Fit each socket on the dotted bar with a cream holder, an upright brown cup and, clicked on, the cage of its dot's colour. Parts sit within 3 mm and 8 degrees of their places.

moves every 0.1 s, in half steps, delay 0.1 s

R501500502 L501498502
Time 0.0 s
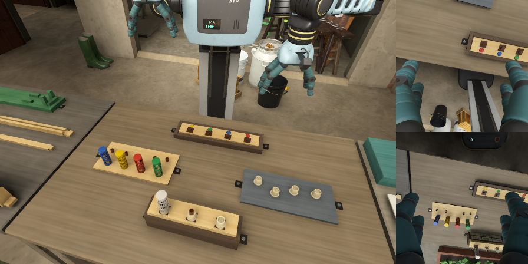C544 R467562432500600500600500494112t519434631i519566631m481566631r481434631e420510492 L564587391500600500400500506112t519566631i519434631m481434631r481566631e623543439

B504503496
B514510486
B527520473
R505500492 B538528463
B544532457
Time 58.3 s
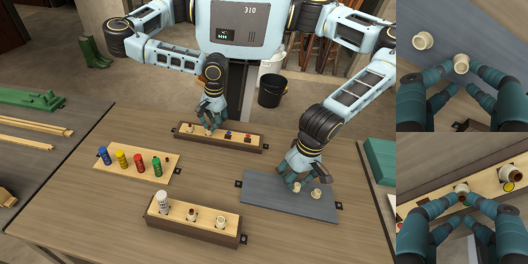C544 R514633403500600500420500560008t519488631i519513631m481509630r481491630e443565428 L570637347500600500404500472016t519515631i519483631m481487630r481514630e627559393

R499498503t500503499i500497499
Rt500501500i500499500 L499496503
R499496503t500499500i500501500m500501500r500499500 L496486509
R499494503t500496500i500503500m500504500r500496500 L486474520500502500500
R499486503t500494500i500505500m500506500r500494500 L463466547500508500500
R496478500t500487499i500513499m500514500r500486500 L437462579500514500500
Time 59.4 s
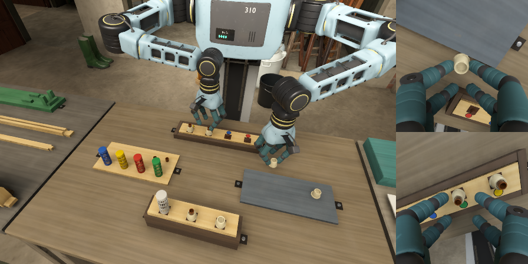C544 R507628399500600500418500557034t519475631i519525631m481524631r481476631e436562432 L552630369500600499401500486016t519515631i519483631m481487630r481514630e622555391

R353500419500484500500m500501500r500499500 L387498647503528501500
R350508419498484501500 L396502635503524501500
R354518421498484501500 L410504620503522501500
R371530430498486501500 L433508591501516502500
R392540443498488501500 L454512564501512502500
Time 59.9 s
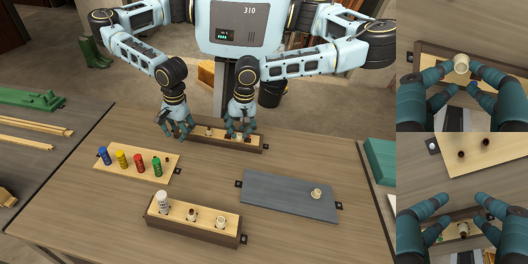C544 R479629384501600500413500549034t519475631i519525631m481525631r481475631e428562441 L532630394501600499400501503016t519515631i519483631m481487630r481514630e604555387

R426542460 L475510536
R456538477
R481526491
R494514497
hold
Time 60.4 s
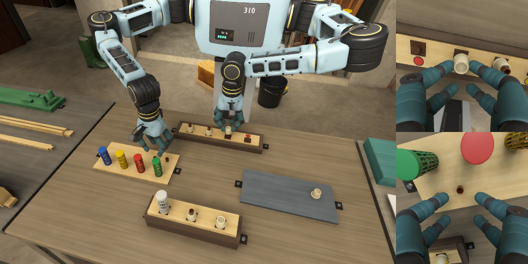C544 R467636377501600500411500545034t519475631i519525631m481525631r481475631e428565442 L528631400500600500400500507016t519515631i519483631m481487630r481514630e600556386

hold
L501500502
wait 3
R504498502 L503500501
R505498501 L504500500
Re505490492
hold
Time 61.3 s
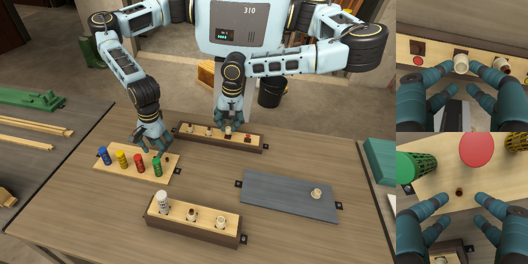C544 R467636377500600500411500545034t519475631i519525631m481525631r481475631e428565441 L528631400500600500400500507016t519515631i519483631m481487630r481514630e600556386

hold
hold
hold
R501498502
R501504502t500505500i500494500m500495500r500505500 L502504503
R503512501 L502510503
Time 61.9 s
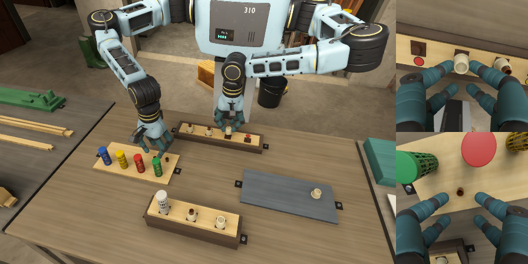C544 R467636377500600500411500545032t519476631i519524631m481524631r481476631e428563441 L528632400500600500400500507016t519515631i519483631m481487630r481514630e600556386

R505520501t500505500i500494500m500495500r500505500 L502514503
R505524501t500505500i500494500m500495500r500505500 L504516502
R504524500t500505500i500494500m500495500r500505500 L503516501
R503520501t500505500i500494500m500495500r500505500 L501516502
Rt500505500i500494500m500495500r500505500 L501514502
